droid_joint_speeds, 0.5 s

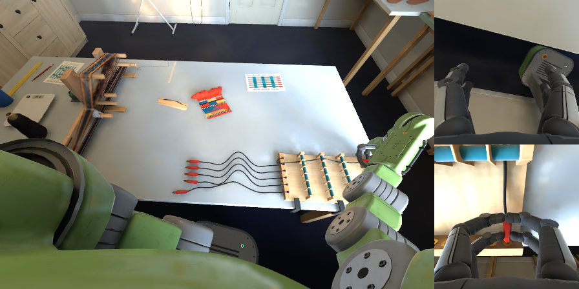R joints 33 39 14 46 138 117 96, 559 -525 767, 1 -7 -100, 98 19 0, 0, tips 18 -9 130, 18 4 130, -18 13 131, -18 -12 131. L joints 88 -45 80 79 117 152 141, 95 498 821, 0 0 -100, 37 -93 0, 126, tips 18 74 147, 18 -74 147, -18 -74 147, -18 74 147. Torso joints 629. Base. Camera 98 16 1460, 50 12 -86, 23 -97 0

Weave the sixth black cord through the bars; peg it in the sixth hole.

[0.02, 0.07, -0.06, -0.06, 0.02, -0.10, 0.04, 1.00, 0.000, 0.009, -0.003, 0.000, -0.011, -0.005, 0.000, -0.005, -0.004, 0.000, 0.005, -0.004, 0.00, -0.01, 0.00, 0.01, 0.00, 0.00, 0.00, 0.00, 0.000, 0.000, 0.000, 0.000, 0.000, 0.000, 0.000, 0.000, 0.000, 0.000, 0.000, 0.000, 0.000, 0.000, 0.000, 0.000]
